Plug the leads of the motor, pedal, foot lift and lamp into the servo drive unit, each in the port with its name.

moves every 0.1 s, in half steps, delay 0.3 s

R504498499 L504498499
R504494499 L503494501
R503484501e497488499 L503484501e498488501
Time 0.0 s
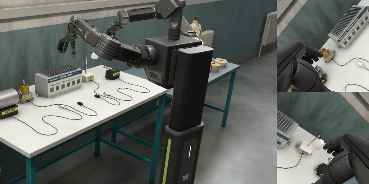C522 R471650826501600500434500575081t513490603i518589604m503590605r489590602l476588586e561597822 L424642713500600500566500425080t513510603i518411604m503410605r489410602l476412586e478607631

R503470501e497472499 L503470501e498472501
R502456499e497458499 L504454499e498458501
R504444499e499450498 L504442499e497452502
R504440499e499450498 L504440499e497452502
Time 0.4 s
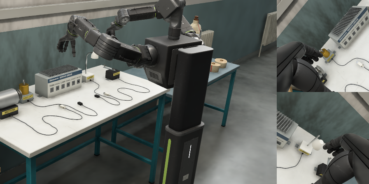C522 R471649826501600500434500575081t513490603i518589604m503590605r489590602l476588586e561597822 L424640713500600500566500425080t513510603i518411604m503410605r489410602l476412586e477606631

R504444499e499452498 L504446499e497454502
R503452501e497456499 L504452499e498456501
R503454501e497456499 L503452501e498456501
R503456501e498458501 L503454501e498456501
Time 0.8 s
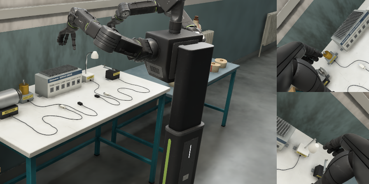C522 R471638826501600500434500575081t513490603i518589604m503590605r489590602l476588586e562586822 L424629713500600500566500425080t513510603i518411604m503410605r489410602l476412586e477596631

R504454499e498456501 L503454501e498456501
R504452499e498456501 L504452499e497456499
R504452499e497454499 L504452499e497454499
R504452499e497454499 L504452499e498452501
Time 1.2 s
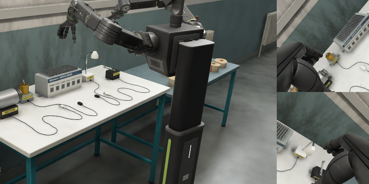C522 R471631826501600500434500575081t513490603i518589604m503590605r489590602l476588586e561580822 L424622713500600500566500425080t513510603i518411604m503410605r489410602l476412586e477590631

R504454499e497454499 L504452499e498452501
R504452499e497454499 L504450499e498452501
R503454501e497454499 L504454499e498454501
R503464501e496458501 L503464501e498454501
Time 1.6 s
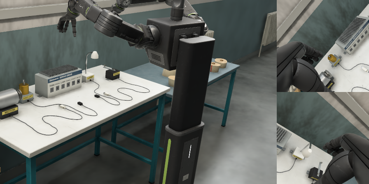C522 R471622826501600500434500575081t513490603i518589604m503590605r489590602l476588586e562571822 L424614713500600500566500425080t513510603i518411604m503410605r489410602l476412586e477582631

R504478499e496472501 L503478501e497470499
R503492498
hold
hold
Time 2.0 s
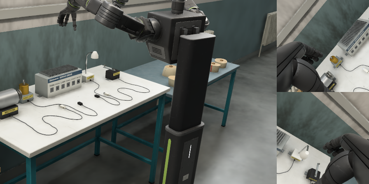C522 R471615826501600500434500575081t513490603i518589604m503590605r489590602l476588586e561563822 L424606713500600500566500425080t513510603i518411604m503410605r489410602l476412586e478573631

hold
L504498499
hold
B500501503
B501502510
B502503519
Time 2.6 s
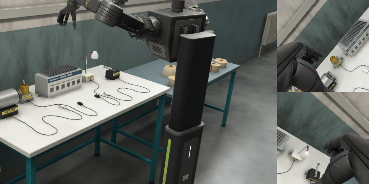C522 R471615826501600500434500575081t513490603i518589604m503590605r489590602l476588586e561561822 L424606713500600500566500425080t513510603i518411604m503410605r489410602l476412586e477571631

B503505527
R502498499 B504507535
B505509543
B506510550
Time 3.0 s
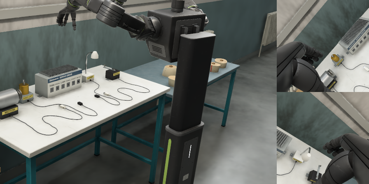C522 R466615822501600500431500573081t513490603i518589604m503590605r489590602l476588586e554561822 L423606707500600500569500427080t513510603i518411604m503410605r489410602l476412586e480571626

L503498498 B507511556
B507512563
B507513568
B508514572
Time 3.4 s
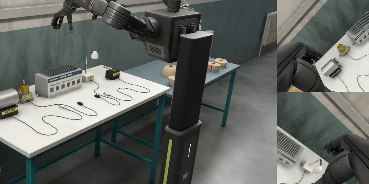C522 R450615809501600500423500564081t513490603i518589604m503590605r489590602l476588586e540561819 L421606690500600500577500436080t513510603i518411604m503410605r489410602l476412586e486571617

B508515576
B508516580
B509517582
B509517582
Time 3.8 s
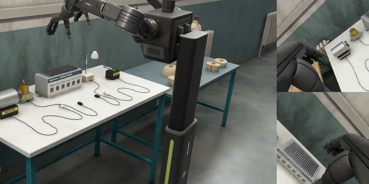C522 R425614778501600500411500545081t513490603i518589604m503590605r489590602l476588586e506561807 L424606655500600500589500455080t513510603i518411604m503410605r489410602l476412586e507571598

B509516582
B509516582
B509516581
B508516578
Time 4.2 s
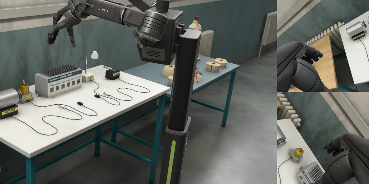C522 R405615738501600501402500522081t513490603i518589604m503590605r489590602l476588586e477561787 L434606620500600500598500478080t513510603i518411604m503410605r489410602l476412586e529571584

B508515575
B508514571
B507513566
B506512560
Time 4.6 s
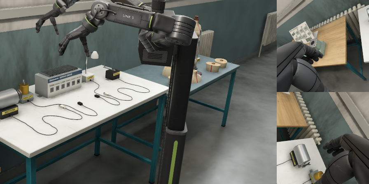C522 R397615702500600501400500501081t513490603i518589604m503590605r489590602l476588586e460561768 L451606592500600500600500500080t513510603i518411604m503410605r489410602l476412586e548571578

B506511554
B506509548
B505508540
B503506532
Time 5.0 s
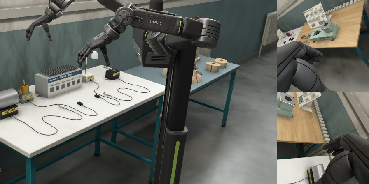C522 R397615667500600501402500480081t513490603i518589604m503590605r489590602l476588586e445561744 L472606570500600500598500520080t513510603i518411604m503410605r489410602l476412586e569571576

B502505524
B502503516
hold
hold
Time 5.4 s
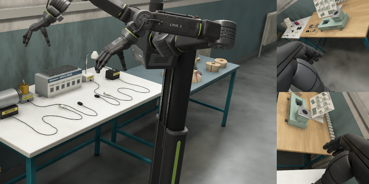C522 R401615643500600501405500467081t513490603i518589604m503590605r489590602l476588586e438561725 L488606557500600500595500533080t513510603i518411604m503410605r489410602l476412586e585571577

hold
hold
hold
hold
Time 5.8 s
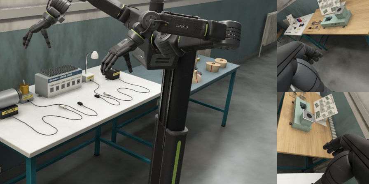C522 R402614640500600501406500466081t513490603i518589604m503590605r489590602l476588586e437561724 L490606556500600500594500535080t513510603i518411604m503410605r489410602l476412586e586571577

hold
R496502505498498501500
R486506507493494505500
R473514511488490508500
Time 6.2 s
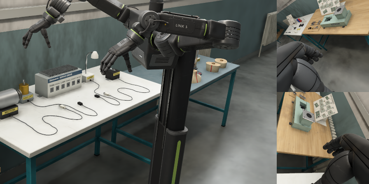C522 R402614640500600501406500466081t513490603i518589604m503590605r489590602l476588586e437561724 L490606556500600500594500534080t513510603i518411604m503410605r489410602l476412586e586571577

R463522513483484511500
R454530517481478515500e475546546
R450538519480472521500e473558557
R450544527479466526500e475566566
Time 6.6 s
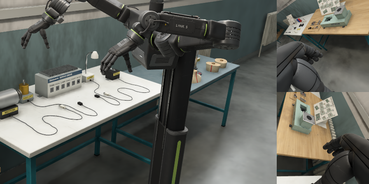C522 R399616641498600498407497463081t513490603i518589604m503590605r489590602l476588586e436563726 L490606556500600500594500534080t513510603i518411604m503410605r489410602l476412586e586571577

R456550532481460532500e480570574
R467554537483452538500
R483560543486446543500
R502566549492440549500
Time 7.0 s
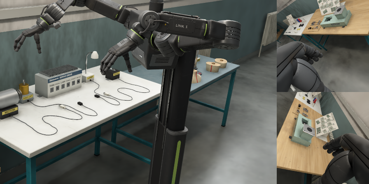C522 R390622643487598485416481449081t513490603i518589604m503590605r489590602l476588586e432572736 L490606556500600500594500534080t513510603i518411604m503410605r489410602l476412586e586571577

R522578557499434552500
R546588568504428555500
R572602581509420556500
R600614597517414556500
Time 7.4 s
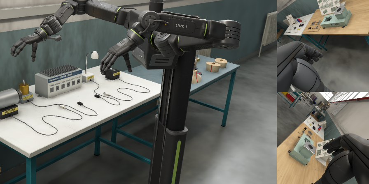C522 R385632650470591471444458429081t513490603i518589604m503590605r489590602l476588586e431585750 L490606556500600500594500534080t513510603i518411604m503410605r489410602l476412586e586571577

R625626613523410555500e556558600
R648636632529406550500e566552598
R664644652536402546500e575540596
R673646672545398542500e581528590
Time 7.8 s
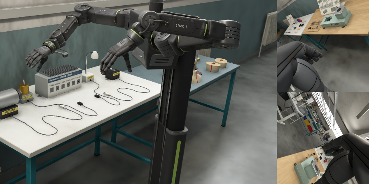C522 R396649662457580458500453412081t513490603i518589604m503590605r489590602l476588586e437600768 L490606556500600500594500534080t513510603i518411604m503410605r489410602l476412586e586571577

R671640686550398538500e580516579
R658628697554398536500e578504568
R640614702555400535500e574494559
R620594704557402531500e568486550
